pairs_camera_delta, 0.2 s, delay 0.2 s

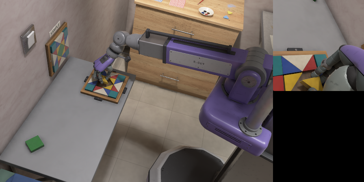R -162 -58 1427, -3 67 74, -87 35 -36, 16, tips 15 31 122, 24 62 123, 6 63 122, -7 29 64, -17 31 57. Base. Camera 1071, 12 -67 -73

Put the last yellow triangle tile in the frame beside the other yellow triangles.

position x=-3 y=+11 z=+12 rotation rx=+0.2 ry=-0.3 rz=+0.3 grip=-15 thumb thumb_x=+1 thumb_y=+12 thumb_z=-4 index index_x=-2 index_y=-7 index_z=-1 middle middle_x=+0 middle_y=-5 middle_z=-2 ring ring_x=+0 ring_y=+0 ring_z=-1 little little_x=+0 little_y=+0 little_z=+2 | base forward=+0 left=+0 turn_left=+0.0
